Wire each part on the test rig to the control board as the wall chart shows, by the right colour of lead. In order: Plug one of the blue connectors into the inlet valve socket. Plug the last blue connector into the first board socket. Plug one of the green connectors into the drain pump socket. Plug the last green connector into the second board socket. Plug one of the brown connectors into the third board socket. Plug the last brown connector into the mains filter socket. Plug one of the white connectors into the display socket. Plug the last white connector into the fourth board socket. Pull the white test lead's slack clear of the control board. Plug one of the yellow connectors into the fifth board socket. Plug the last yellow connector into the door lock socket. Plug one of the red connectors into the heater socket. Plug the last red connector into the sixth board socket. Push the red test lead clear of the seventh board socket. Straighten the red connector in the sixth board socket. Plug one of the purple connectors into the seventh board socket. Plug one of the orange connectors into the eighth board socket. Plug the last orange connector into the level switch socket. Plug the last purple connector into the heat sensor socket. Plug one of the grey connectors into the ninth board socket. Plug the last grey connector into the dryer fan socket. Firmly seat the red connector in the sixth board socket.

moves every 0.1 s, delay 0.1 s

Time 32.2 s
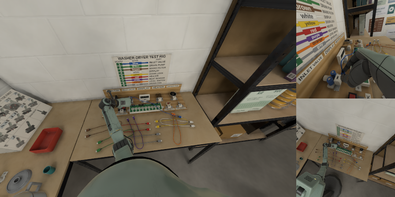C546 R450672413497574567600499505002t521542648i521572649m508554576r487552567e464647296 E483546

hold
R500500500501500500500t501507498
Rt500510497i501490497r500500501
hold
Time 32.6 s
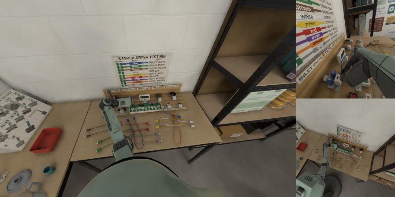C546 R449672413497573568600499505003t522542648i521572650m508554575r487552567e464647296 E483546

R501500500
hold
hold
hold
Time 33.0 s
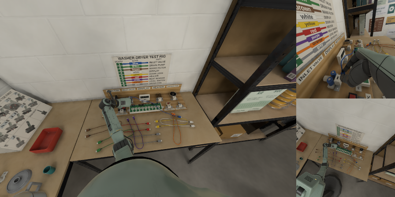C546 R450672413497573568600499505003t522542648i521572650m508554575r487552568e464647296 E483546

hold
hold
hold
Rt500509498
hold
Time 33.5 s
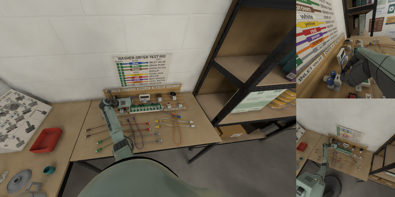C546 R450672413497573568600499505003t522542648i521572650m508554575r487552568e464647296 E483546

hold
hold
hold
hold
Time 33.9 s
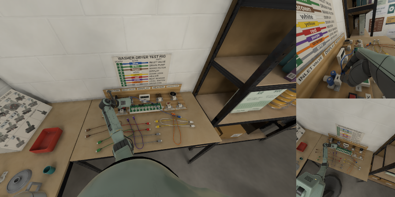C546 R450672413497573568600499505003t521542648i521572650m508554575r487552568e464647296 E483546

hold
Rt499509497i502489497
hold
hold
hold
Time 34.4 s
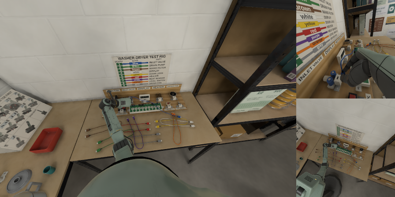C546 R450672413497573568600499505003t520542648i522572650m508554575r487552568e464647296 E483546

hold
hold
hold
hold
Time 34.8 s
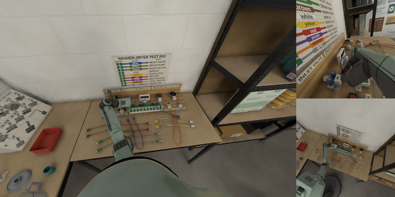C546 R450672413497573568600499505003t520541648i522572650m508554575r487552568e464647296 E483546

hold
hold
hold
hold
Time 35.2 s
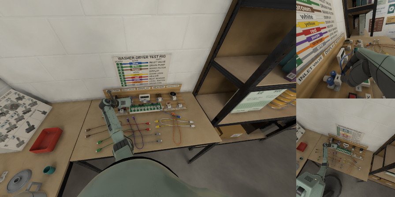C546 R450672413497573568600499505003t520541648i522572650m508554575r487552568e464647296 E483546

hold
R500500507
R500501514501501500500
R501503517502501500500
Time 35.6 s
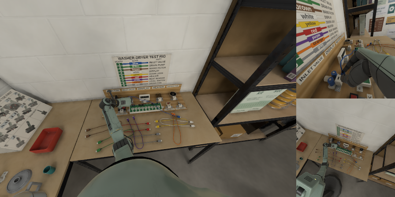C546 R450672416497573568600499505003t520541648i522572650m508554575r487552568e463645299 E483546

R501506517502501500500t502511497
R500507513
R499509507501501501500t502513496i502486495
R500508502t502516495i503484494
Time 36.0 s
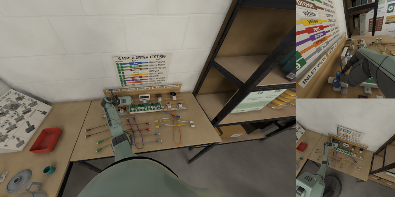C546 R450676422498571570600500503002t520542648i522572650m508554575r487552568e462642303 E483546

R500506500t501509497i501490496
R500505500i501490497
R500505500
R500504500
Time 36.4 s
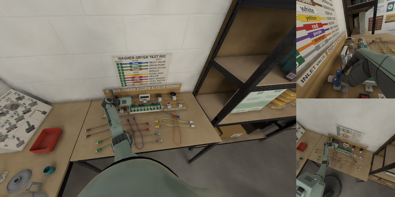C546 R450678422498571570600500503002t520542648i521572650m508554575r487552568e462642303 E483546

R500504500
R500505500t501512497i502488496
R500505500t501514496i502485495
R500505500t502517495i503483494
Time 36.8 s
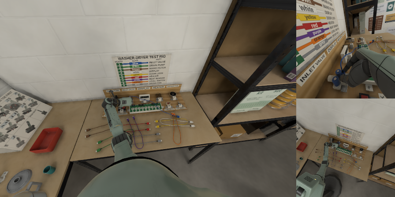C546 R450679422498571571600500503002t521542648i521571650m508554575r487552568e462642303 E483546

Rt501519493i503480492
Rt502521492i504478491
Rt501522492i504477491
hold
hold
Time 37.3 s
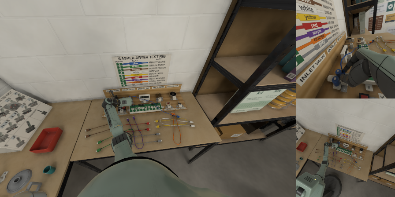C546 R450679422498571571600500503001t521542648i521571649m508554575r487552568e462642303 E483546

R500504500500496498500
R500505500500492496500
R500506500
R500507501
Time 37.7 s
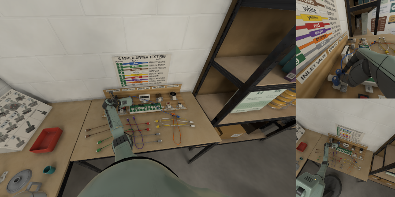C545 R450679422496571571599496510001t520542648i521571649m508554575r487552568e464644301 E483546

R500509502
R500510502
R500512501
R500513501
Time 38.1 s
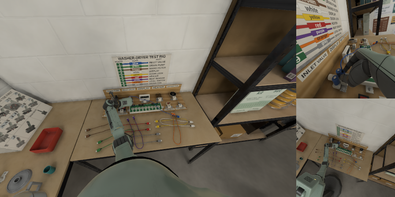C545 R450680423496570571599496510001t521542648i521571649m508554575r487552568e464644301 E483546

R500513502
R500511501
hold
R500510501
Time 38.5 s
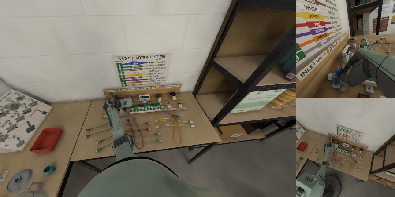C545 R450681423495570571599496510001t521543648i521571649m508554575r487552568e463644301 E483546

R500506501
R500503500
R500500500
R500499500
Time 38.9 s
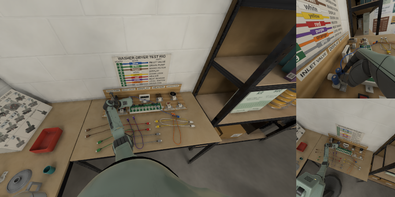C546 R450680422496571571599496510001t521542648i521571649m508554575r487552568e464644300 E483546

R500499500
R500499500t500519493i504480492
Rt499512496i502487495r500500499
Rt499513496i502485495
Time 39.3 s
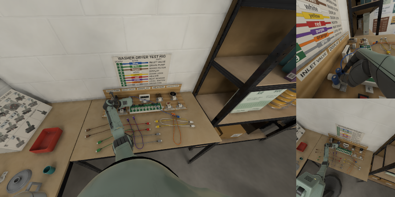C546 R450680422496571570599496510002t520542648i522571650m508554576r487552567e464644300 E483546

Rt500516495i503482494
Rt501519494i504480493
Rt501521492i504478491r500500501
Rt501522491i503477490
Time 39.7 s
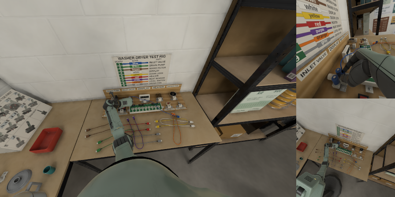C546 R450680422496571570599497510002t520542648i522571650m508554576r487552567e464644300 E483546

R500499500
Rt501519493i503480492
Rt500512497i502487496r500500499
Rt500508498i501490497
R499499499i502490497
Rt501509497
R499501500t501510497i502488496r500500501
R499503500t501513496i502486495
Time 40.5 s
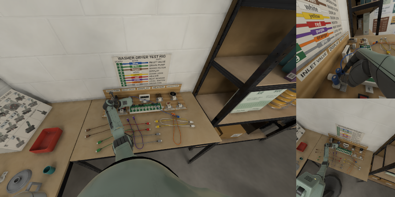C546 R450680422496571570599496510002t519542648i522572650m508554576r487552567e464644300 E483546

R499504499t500506498i501493498
Rt500499500i501500500r500500499
Ri500501500
Rt499498500
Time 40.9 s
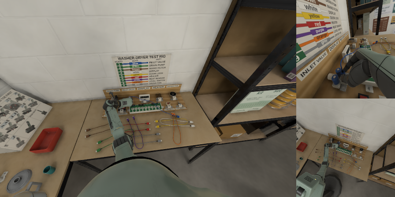C546 R450680422496571571599497510004t520541648i522573650m508554576r487552567e463644300 E483546

Ri499500500
Rt500498500i500501500
R500499500
R500498500t500499500
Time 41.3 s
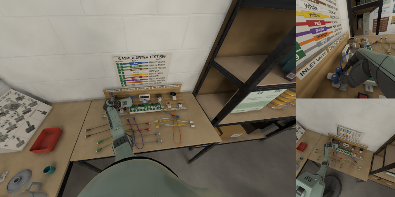C546 R449681422496571570599496510007t519539648i521575650m508554576r487552566e464644300 E483546

R500498499i500500499
R501499500
hold
R501499500
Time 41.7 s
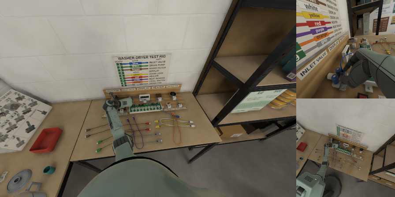C546 R450680422496571570599496510007t519539648i522575649m508554576r487552566e464644300 E483546

Rt500499501i500500501m500499506r500498505
Rt500498501i499500501m500499505r500499507
R502495496m500499508r500500508
R506485489m500501505r500499507
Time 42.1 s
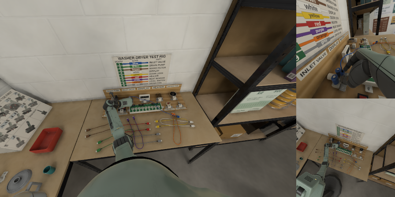C546 R450679421496571570599496510008t519537649i521576650m508553582r487551573e464645299 E483546

R516478483498498498500m500502505r500498505
R529476479493496493500m500500503r500498504
R540478479489494489500m500500502
R546483481486492487500m500499502
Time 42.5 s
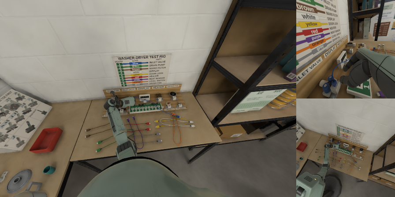C546 R462670412498577563598489516009t519537649i521575650m508554587r487549579e471651293 E483546

R551488483484490485500t500498500i500502500
R554491484484490484500t500496500i499504500m500499502
R555495485483490484500t500496500
R554497486483490484500
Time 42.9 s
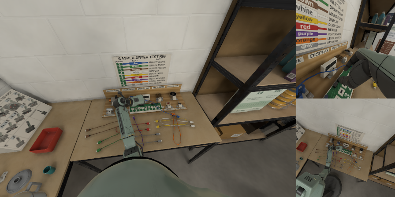C546 R485666404509590543589474536013t519534649i520579650m508553589r487549580e480655289 E483546

R554499487482490485500i500501500
R554501488482490485500
R554502489482490485500
R554503489482489485500
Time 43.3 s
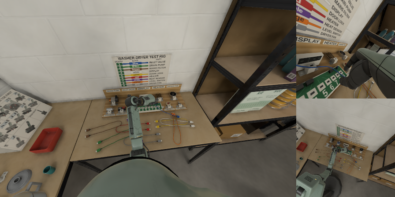C546 R510667398525595520575468558014t519533649i520579650m508553589r487549580e488657288 E483546

R555505489481489486500
R555507489481490486500
R553509489481489486500
R552511489480488486500
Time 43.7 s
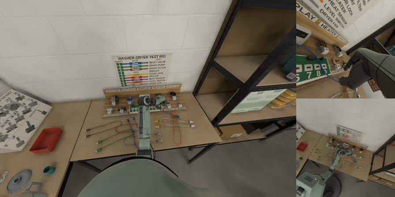C546 R535669392543590498557474578014t519533649i520579650m508553589r487549580e495657287 E483546

R552514489479489486500
R551517490479489486500
R545520492481489487500
R534521494484491490500
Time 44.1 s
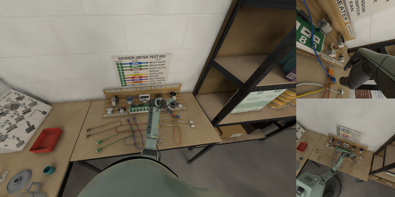C546 R558676387562576481539491592014t519533649i520579650m508553589r487549580e501657287 E483546

R522520495489494493500
R511516497
R503511499
R501505500
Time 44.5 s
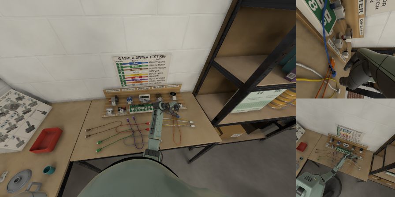C546 R565683385568570477534498594014t519533649i520579650m508553589r487549580e503657286 E483546

hold
hold
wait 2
R500501499501499503500
R502503498502497507500
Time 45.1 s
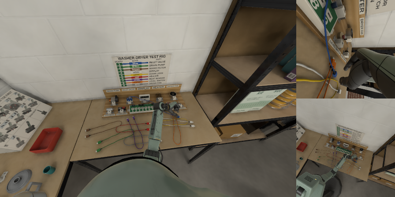C546 R565683386568570478533498594014t519533649i520579650m508553589r487549580e503658286 E483546

R504509497503496510500
R505515497503496511500
R505516498502497507500
R504515498501499503500
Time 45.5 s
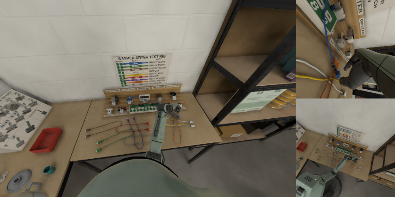C546 R566688385558580484528499596014t519533649i520579650m508553589r487549580e506659283 E483546

R502512499
R501508499
hold
R500501500
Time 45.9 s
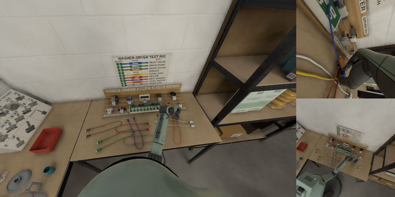C546 R567693384557581484528499596014t519533649i520579650m508553589r487549580e506659282 E483546

R501501500t500502500i500498500
Rt501505499i501495499
Rt500502500i500498500
Rt501504500i500496500
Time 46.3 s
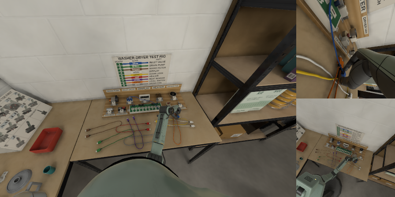C546 R567693384557581484528499596010t519535649i521576650m508553589r487549580e506659282 E483546

Rt501504500i500496500
Rt501505500i501495500
R500501500t501505500i501495500
R499501500t501505500i501495500
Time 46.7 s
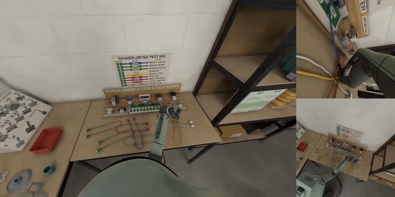C546 R567693384557581484528499596005t519538649i521573650m508553589r487549580e506659282 E483546

Rt500501500i500497500
Rt502512497i502488497m500500499r500500499
Rt503522493i504478492m500500496r500500496
Rt503528490i505472489
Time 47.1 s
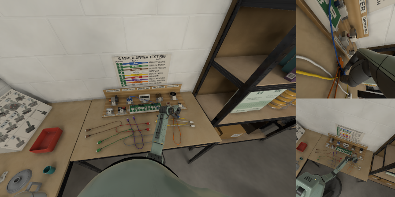C546 R567693384557580485528499596002t519540649i521570651m508553588r487549579e506659282 E483546

Ri505473488m500500496r500500496
Rm500500496r500500497
Rt505527490m500500496r500500497
Rm500500496r500501497
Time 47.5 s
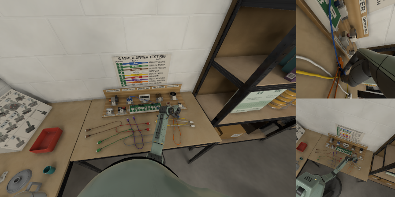C546 R567693384557580485528498596001t517541649i521569650m508553583r487549574e506659282 E483546

hold
Rm500500496r500501497
hold
R499499500m500501497r500501497
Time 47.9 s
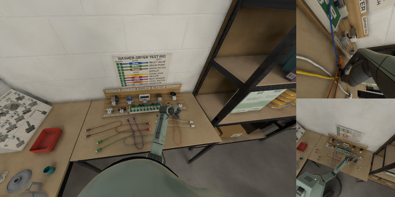C546 R567693384557580485528498596001t517541649i521569650m508553578r487550570e506659282 E483546

R494491498
R487480495t504524492i504476491r500501498
R473475489501501501500t504517495i503484494m500500499r500501499
R461476483502503502500t504515496i503485495
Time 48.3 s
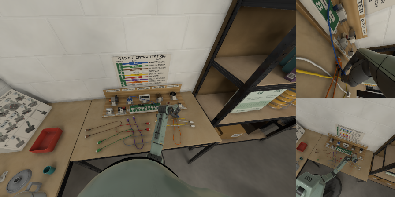C546 R562687382557581485528498596002t517541649i521570651m508554576r487551567e504660279 E483546

R453481480504504503500t504517495i503483494
R450485480506506505500t503520494i503480493
R449488480506507506500t503523492i503478491
R448490480507508507500t504525491i504475490
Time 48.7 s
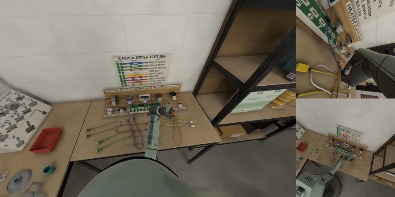C546 R542679374551585488535492593002t517541649i521570651m508554576r487552567e497663271 E483546

R448492480507508507500t505527490i505473489
R448493480508509508500
R446494481509509508500
R446495481509509509500
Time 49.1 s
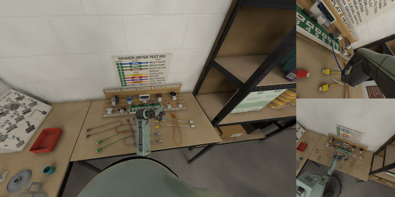C546 R518676366541591494547485587001t517541649i521569651m508554575r487552567e492665263 E483546

R446495482510510510500
R446496483511512511500
R446496485512513512500
R446497487513514513500
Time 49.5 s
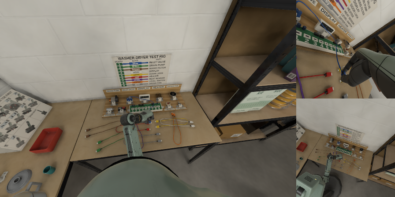C546 R494674358527596505563479575001t517541649i521570651m508554575r487552567e489666259 E483546

R448498491515515514500
R451498496517517516500
R458499503519518517500
R465500511519518517500
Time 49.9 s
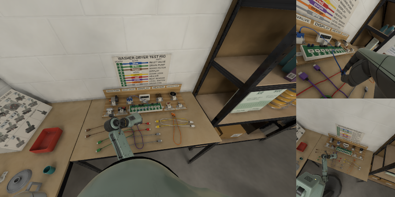C546 R472673356509596525583478552001t517542649i521570651m508554575r487552567e485665259 E483546

R473501521520518518500
R482502531521519518500
R490503539520519518500
R498505546519517517500
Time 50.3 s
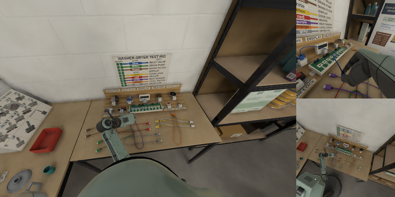C546 R461673368497585553597491520001t517542649i521570651m508554575r487552567e480664265 E483546

R503507545516514513500
R504508537511510509500
R503507526506506506500
R502506516503502502500
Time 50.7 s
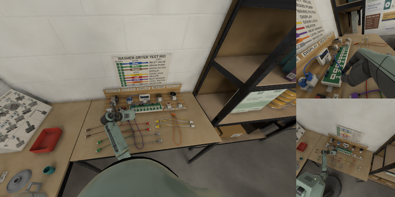C546 R461676386495571570600507501001t517542649i522570651m508554575r487552567e476661274 E483546

R502504509
Rt505523492i504476490
R500500501t504516495i503483494
Rt503513496i502486495
